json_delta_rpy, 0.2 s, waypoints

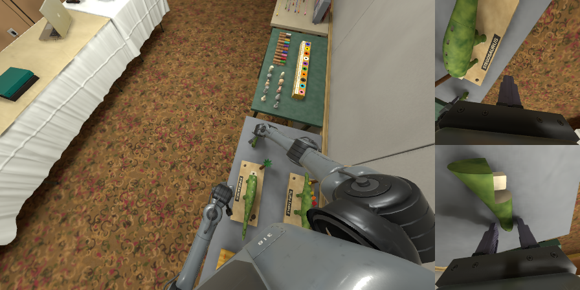R 423 -557 0, 13 -37 -92, 94 34 -1, 42. L 230 -101 173, 6 -18 -98, 50 86 -13, 0. Base. Camera 206 -31 996, 30 -20 -93, -56 -83 0

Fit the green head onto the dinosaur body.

{"right": {"position": {"x": 0.0, "y": 0.1, "z": 0.2}, "rotation": {"roll": 0.0, "pitch": 0.0, "yaw": -0.1}, "grip": 0.02}}
